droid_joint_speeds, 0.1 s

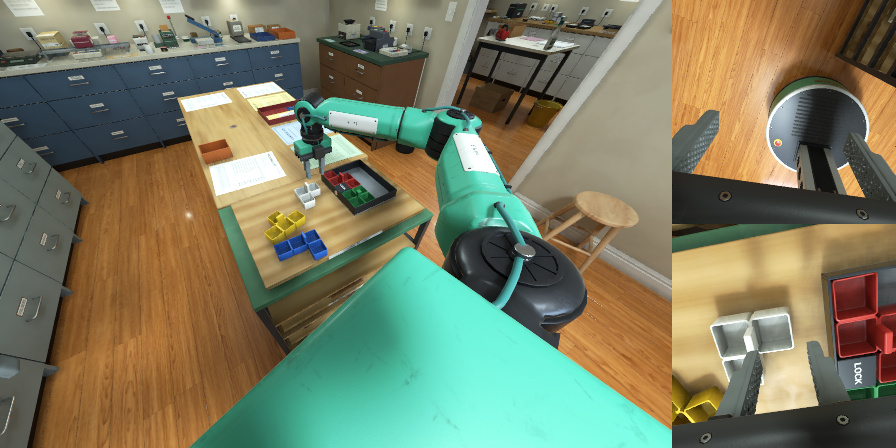R joints 83 60 -83 86 -93 90 -143, 633 -441 107, 0 1 -100, -19 -98 -1, 40. L joints 100 62 -79 129 -74 102 -111, 419 263 253, 0 0 -100, 0 -100 0, 110. Torso joints 580. Camera 112 -54 569, 48 -45 -75, -68 -73 0

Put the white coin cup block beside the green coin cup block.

[0.16, -0.15, -0.27, -0.01, 0.08, -0.12, 0.15, 0.64, 0.00, 0.00, 0.00, 0.01, 0.01, 0.00, 0.01, 0.00, -0.001]
